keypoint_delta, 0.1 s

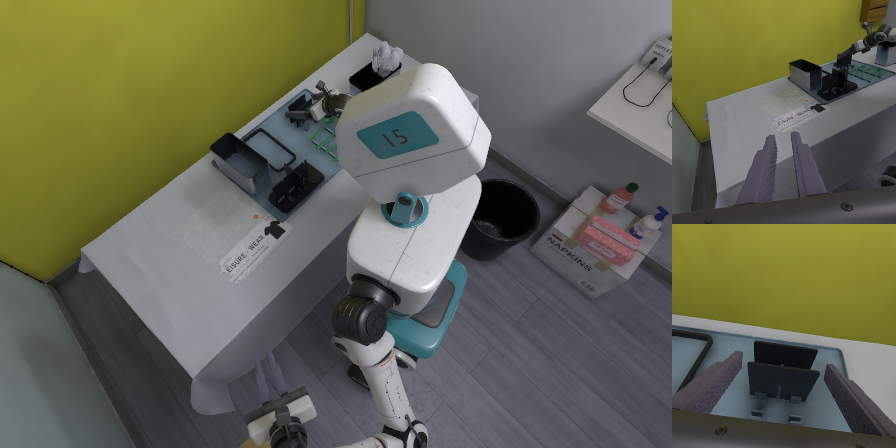R -139 1147 1123, -61 57 55, 67 0 74, 110. L -173 943 151, -38 44 81, 91 0 42, 20. Base. Camera 1990, -1 88 47, 100 1 0

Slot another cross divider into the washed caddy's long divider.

R500500500505500505496500495
